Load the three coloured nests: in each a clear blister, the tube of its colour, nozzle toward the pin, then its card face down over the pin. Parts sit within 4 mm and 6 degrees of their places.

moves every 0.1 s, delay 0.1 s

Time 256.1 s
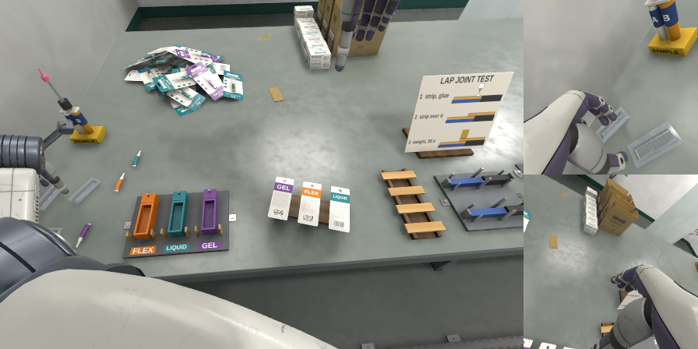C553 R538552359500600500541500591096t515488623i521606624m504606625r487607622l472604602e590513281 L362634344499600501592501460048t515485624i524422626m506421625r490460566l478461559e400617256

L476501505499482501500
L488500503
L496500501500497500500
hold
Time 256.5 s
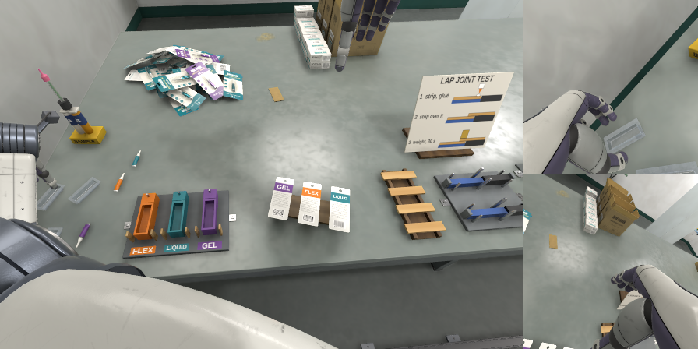C553 R538552359500600500541500591096t515488623i521606624m504606625r487607622l472604602e590513281 L354635346499600500598501480048t515485624i524422626m506421625r490460566l478461559e399616265

hold
hold
L497507499500501501500
L493514498500502501500
L491524497500503500500
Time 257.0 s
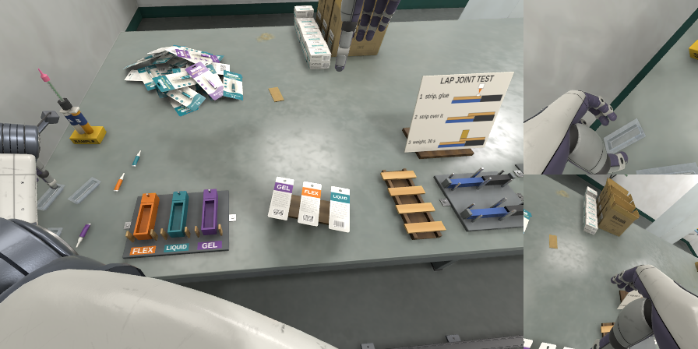C553 R538552359500600500541500591096t515488623i521606624m504606625r487607622l472604602e590513281 L354635346498600501598502480048t515485624i524422626m506421625r490460566l478461559e399616265

L491528496500503500500
L494526497
L497517499
L500509500500500500500
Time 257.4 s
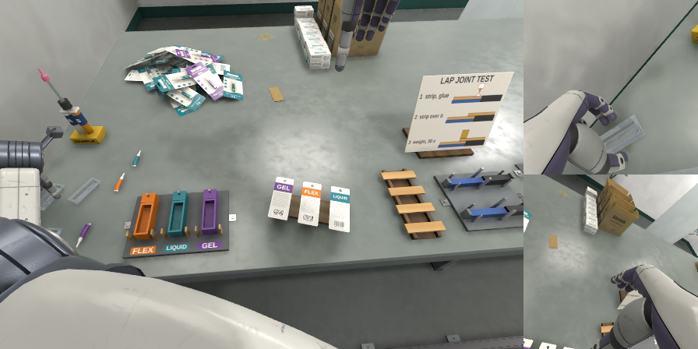C553 R538552359500600500541500591096t515488623i521606624m504606625r487607622l472604602e590513281 L351645345498600500597502477048t515485624i524422626m506421625r490460566l478461559e401618261

hold
hold
hold
Lt500494500i500505500m500505500
hold
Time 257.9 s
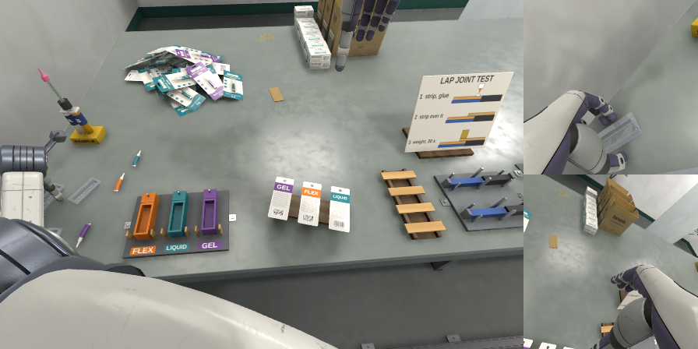C553 R538552359500600500541500591096t515488623i521606624m504606625r487607622l472604602e590513281 L350647345498600500597502477048t515485624i524422626m506421625r490460566l478461559e401618261

Lt500494500i500505500m500505500
Lt500496500i500505500m500505500
Lt500499500i500501500m500501500r500500499l501500500
Li500501500
L500495500r500500498l501500499
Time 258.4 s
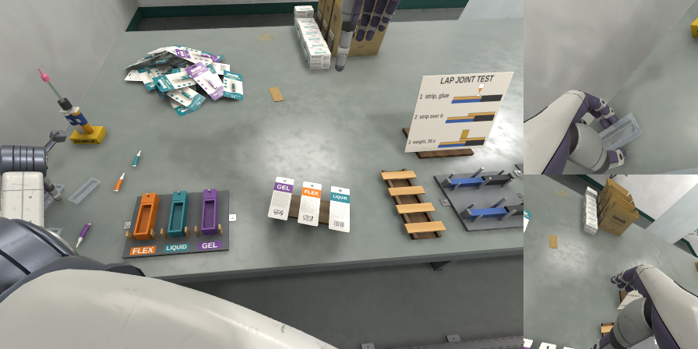C553 R538552359500600500541500591096t515488623i521606624m504606625r487607622l472604602e590513281 L350647345498600500597502477036t515479625i524428626m506428625r490460566l478461559e401618261

L500489500t500498500i500502500m500501500l500500499
L503477500500502500500e491494500
L508468499500506500500
L521467497500515500500
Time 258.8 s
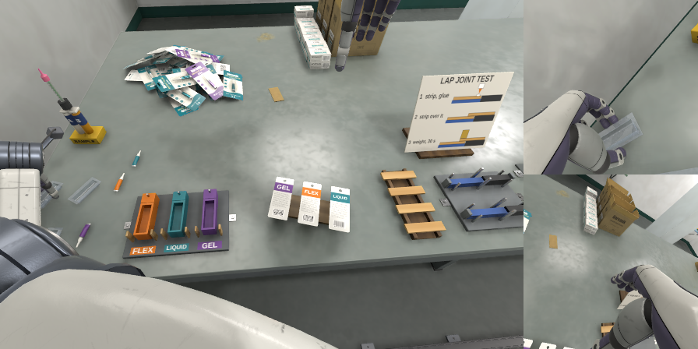C553 R538552359500600500541500591096t515488623i521606624m504606625r487607622l472604602e590513281 L351643345498600500597502476036t515479625i524428626m506427625r490460565l479461558e400617261

L535475494500525500500
L544485492500531500500
L546492492500532499500
L546496493500533499500e499494468
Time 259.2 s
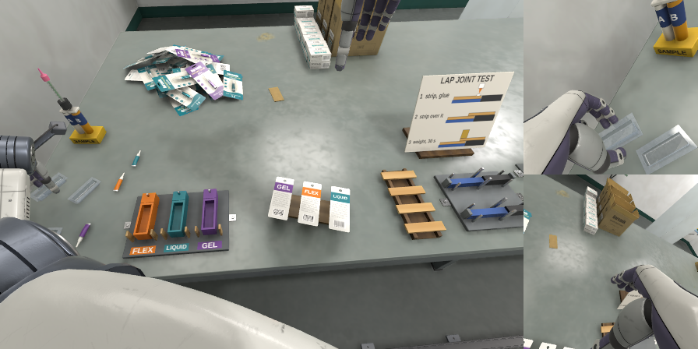C553 R538552359500600500541500591096t515488623i521606624m504606625r487607622l472604602e590513281 L363632343498600501586502449036t515479625i524428626m506427625r490460564l479461558e398616253

L546497493500533499500
L546497493500533500500
L547497493500533499500
L547496493500533499500
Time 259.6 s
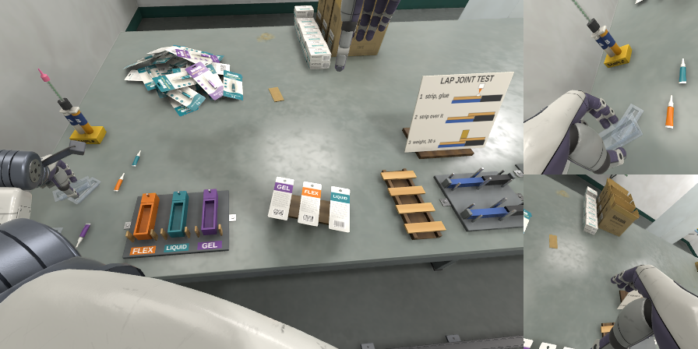C553 R538552359500600500541500591096t515488623i521606624m504606625r487607622l472604602e590513281 L381631340498600502555502417036t515479625i524428626m506427625r490460564l479461558e398614241

L546496493500533499500
L546498493500533499500
L546499493500533499500
L546500493500533499500
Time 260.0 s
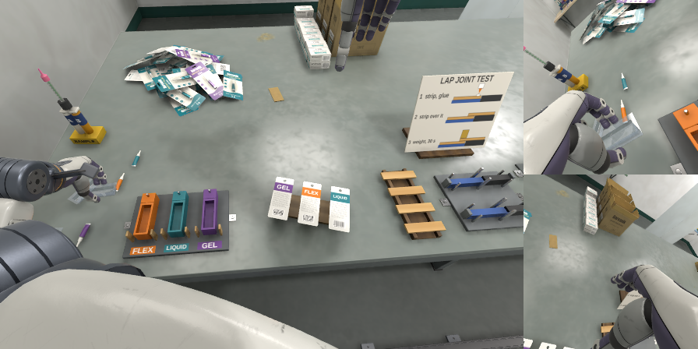C553 R538552359500600500541500591096t515488623i521606624m504606625r487607622l472604602e590513281 L399629337499600502513502401036t515479625i524428626m506427625r490460564l479461558e395609235

L546501493500533500500
L546502494500533499500
L546502494500533499500
L546502493500532499500
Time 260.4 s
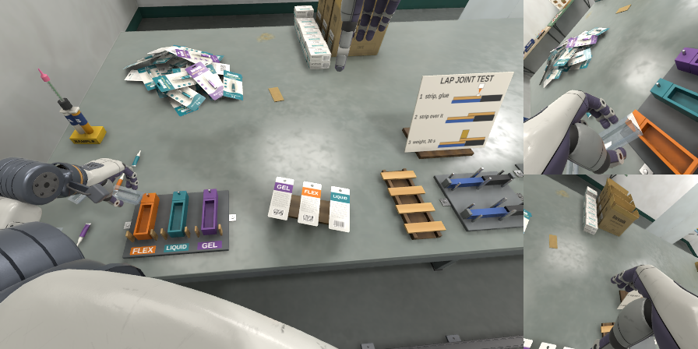C553 R538552359500600500541500591096t515488623i521606624m504606625r487607622l472604602e590513281 L418629334500600502468502405036t515479625i524428626m506427625r490460564l479461558e390604234

L546502493500532499500
L547502493500533499500
L546501493500533500500
L546501494500532500500
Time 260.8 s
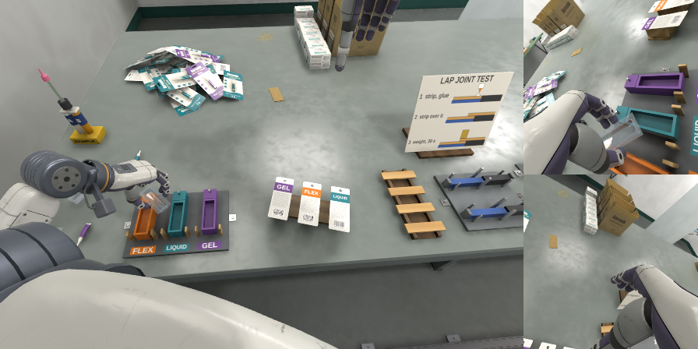C553 R538552359500600500541500591096t515488623i521606624m504606625r487607622l472604602e590513281 L436630331501600502430502429036t515479625i524428626m506427625r490460564l479461558e384600242

L546501494500532500500
L546502494499532499500
L543502494499531499500
L535501495500525499500
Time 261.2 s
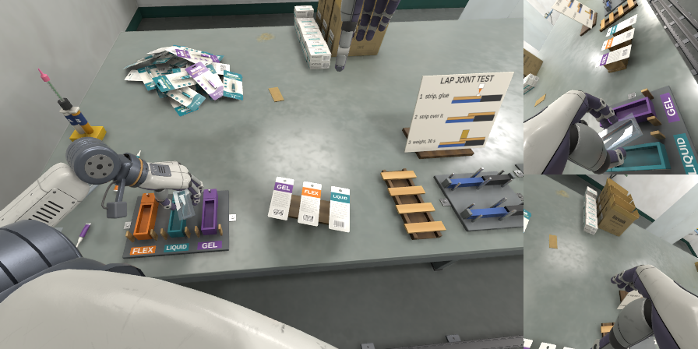C553 R538552359500600500541500591096t515488623i521606624m504606625r487607622l472604602e590513281 L455631328501600501406501466036t515479625i524428626m506427625r490460564l479461558e380596260

L525500497500518499500
L513500498500509500500
hold
hold
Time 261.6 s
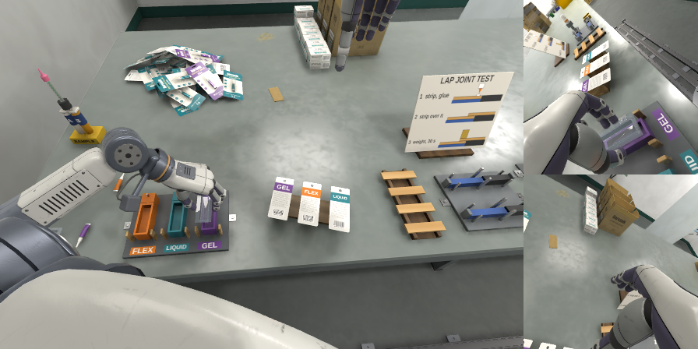C553 R538552359500600500541500591096t515488623i521606624m504606625r487607622l472604602e590513281 L465631326501600500400501492036t515479625i524428626m506427625r490460564l479461558e380594274

L500500500500500499500
hold
hold
L501505501499499500500
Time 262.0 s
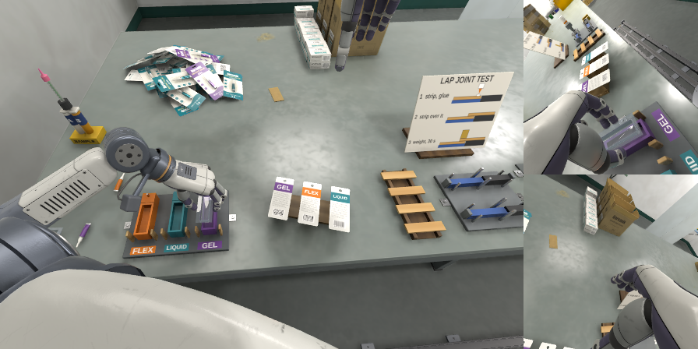C553 R538552359500600500541500591096t515488623i521606624m504606625r487607622l472604602e590513281 L466631326502600500400502493036t515479625i524428626m506427625r490460564l479461558e380594274

L503510500498499499500
L503513500
L502513501500499499500
L501512501
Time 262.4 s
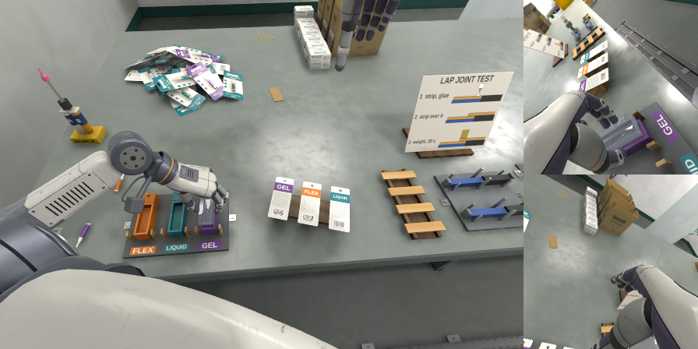C553 R538552359500600500541500591096t515488623i521606624m504606625r487607622l472604602e590513281 L467634326503600498400503492036t515479625i524428626m506427625r490460564l479461558e381596274

L500511500
L500510500
L500509500
L500506500t500497500i500502500m500502500
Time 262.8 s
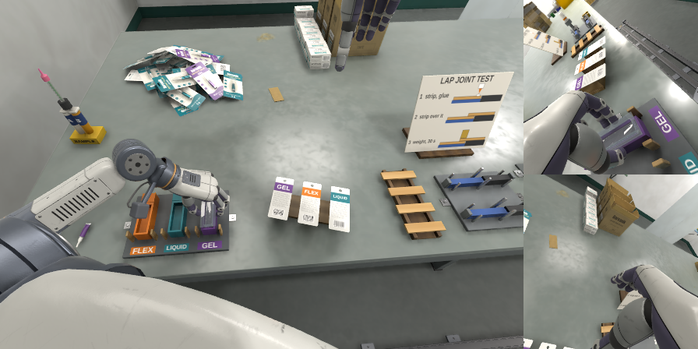C553 R538552359500600500541500591096t515488623i521606624m504606625r487607622l472604602e590513281 L467639326503600499400503491035t515478625i524429626m506428625r490460564l479461558e382597272

Lt500498500i500501500r500500502l500500501
hold
Lt500498499
hold
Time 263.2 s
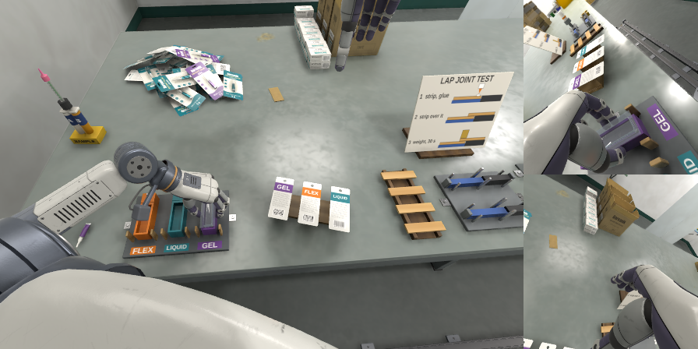C553 R538552359500600500541500591096t515488623i521606624m504606625r487607622l472604602e590513281 L467640326503600499400503491033t515478625i524430626m506429625r490460566l479461559e382598272

Lt500507499i500491500m500492500
Lt500509500
Lt500509500m500493500
Lt500503500
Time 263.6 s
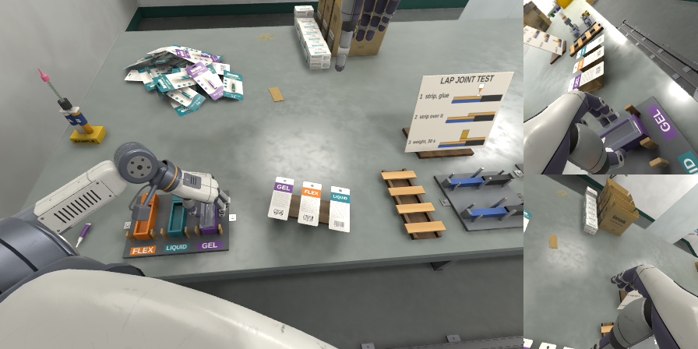C553 R538552359500600500541500591096t515488623i521606624m504606625r487607622l472604602e590513281 L467640326503600499400503491044t515483624i524424626m506424625r490460566l479461559e382598272

hold
hold
hold
hold
L500496500
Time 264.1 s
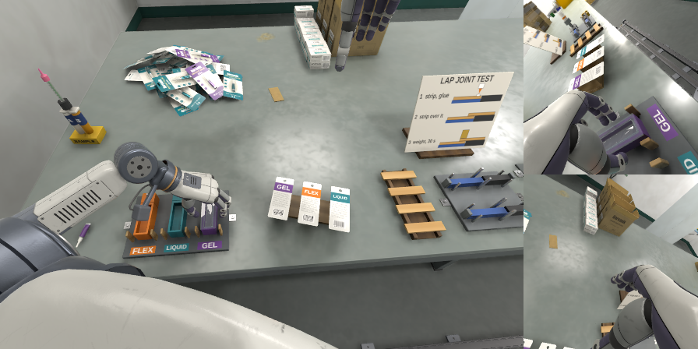C553 R538552359500600500541500591096t515488623i521606624m504606625r487607622l472604602e590513281 L467640326503600499400503491049t515486624i524421626m506421625r490460566l479461559e382598272

L500489500
L493480499e495493499
L480473497e491488491
L465475493499501500500e488486477
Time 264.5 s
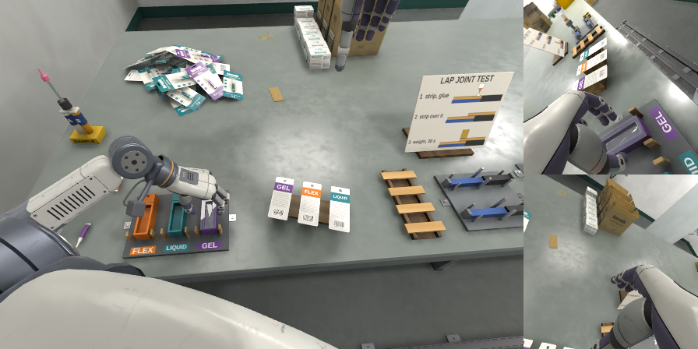C553 R538552359500600500541500591096t515488623i521606624m504606625r487607622l472604602e590513280 L465635326503600499400503491049t515486624i524421626m506421625r490460566l479461559e381596272

L453486490e490490463
L445497489500501500500
L441502490500501501500
L441503490500502501500
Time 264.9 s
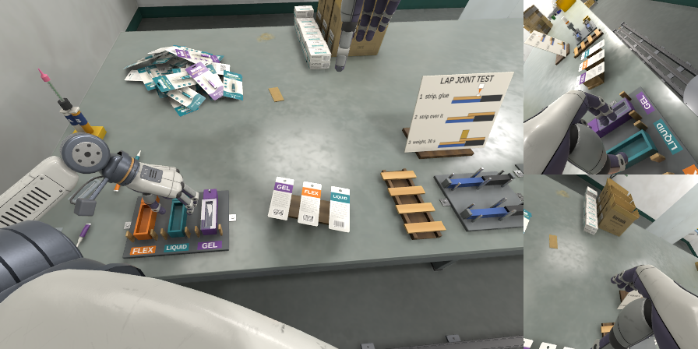C553 R538552359500600500541500591096t515488623i521606624m504606625r487607622l472604602e590513281 L446630323504600499400503492049t515486624i524421626m506421625r490460566l479461559e377593259

L442504490
L441504489
L441504489500501501500
L441503489e508506481
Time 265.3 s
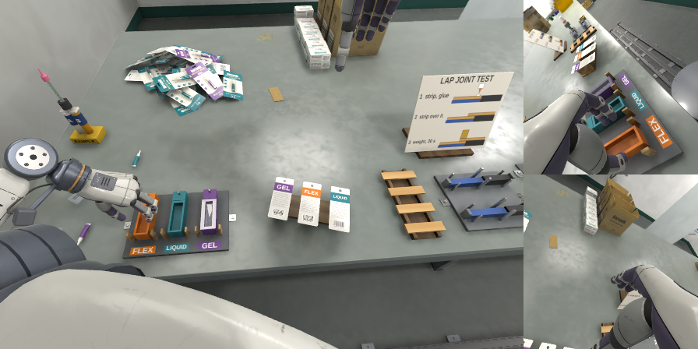C553 R538552359500600500541500591096t515488623i521606624m504606625r487607622l472604602e590513281 L423631319503600499400503494049t515486624i524421626m506421625r490460566l479461559e378591245

L442504490500502501500e508508487
L442504490
L441505490500502501500
L441505490
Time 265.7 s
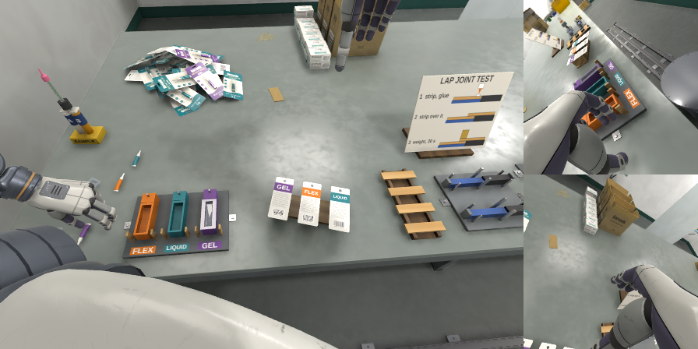C553 R538552359500600500541500591096t515488623i521606624m504606625r487607622l472604602e590513281 L400632315503600500400503496049t515486624i524421626m506421625r490460566l479461559e380592238

L441505490
L443505490500501501500
L443505490500502501500
L450505491
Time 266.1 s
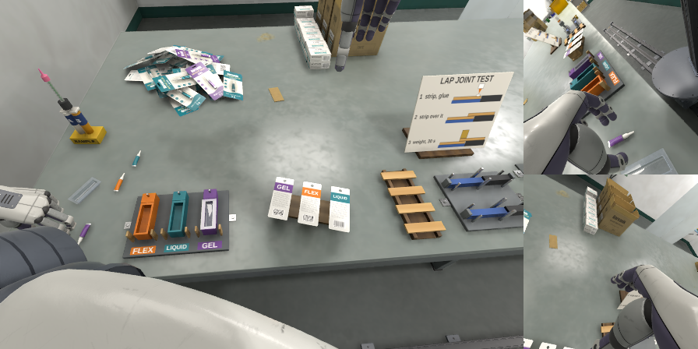C553 R538552359500600500541500591096t515488623i521606624m504606625r487607622l472604602e590513281 L377633311503600500400503497049t515486624i524421626m506421625r490460566l479461559e378589238

L462503493
L477502496
L490501498
L498501500
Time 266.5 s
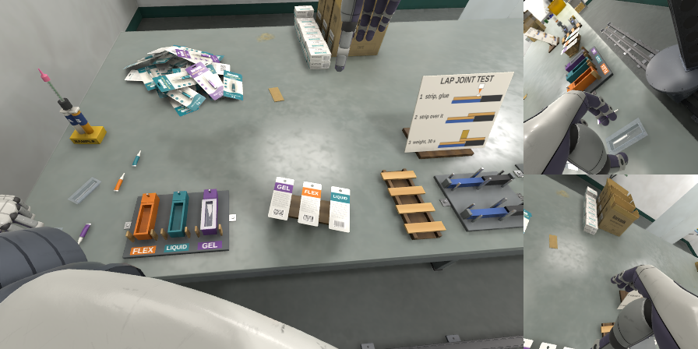C553 R538552359500600500541500591096t515488623i521606624m504606625r487607622l472604602e590513281 L363634308502600500400502498049t515486624i524421626m506421625r490460566l479461559e376586242

hold
hold
L504507502
L507515503
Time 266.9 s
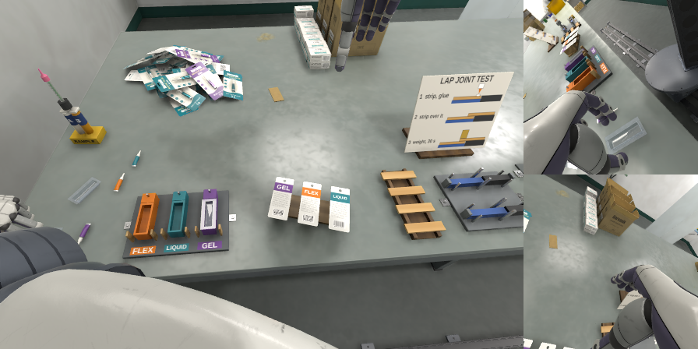C553 R538552359500600500541500591096t515488623i521606624m504606625r487607622l472604602e590513281 L363635308502600500400502498049t515486624i524421626m506421625r490460566l479461559e375586242

L509524503e503506501
L509529503
L506525502
L503518501
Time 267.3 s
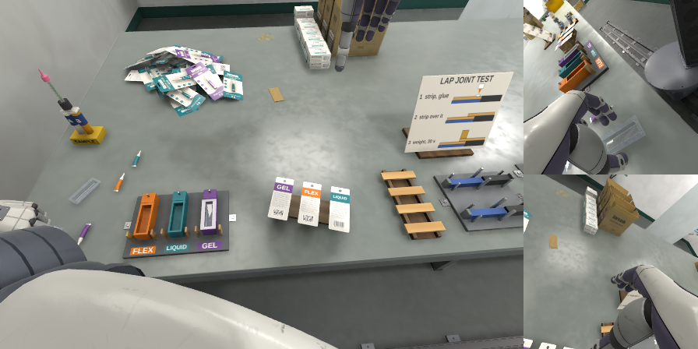C553 R538552359500600500541500591096t515488623i521606624m504606625r487607622l472604602e590513281 L366645310502600500400502498049t515486624i524421626m506421625r490460566l479461559e377588242

L501509500
hold
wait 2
Lt500494501i500506500m500505500
L499500500
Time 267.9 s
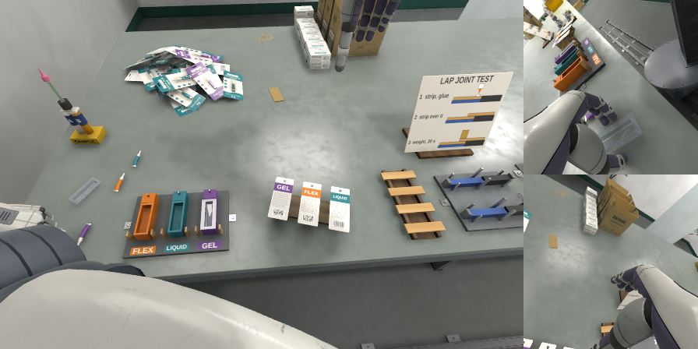C553 R538552359500600500541500591096t515488623i521606624m504606625r487607622l472604602e590513281 L367648310502600500400502498049t515486624i524421626m506421625r490460566l479461559e378590243

Lt500495500i500506500m500505500
Lt500495500i500505500m500505500
Lt500498499i500502499m500501499r500500499
Lt500500499i500502500m500503500
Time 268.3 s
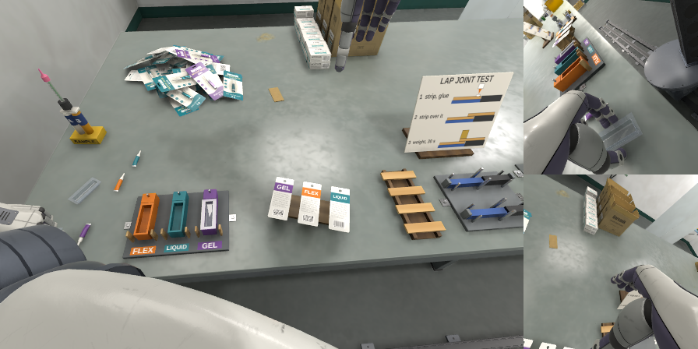C553 R538552359500600500541500591096t515488623i521606624m504606625r487607622l472604602e590513281 L367648310502600500400502498037t515480625i524428626m506427625r490460566l479461559e377590243

Lt500499500i500502500m500501500
Li500502500
Lt500498500r500500499l500500499
hold
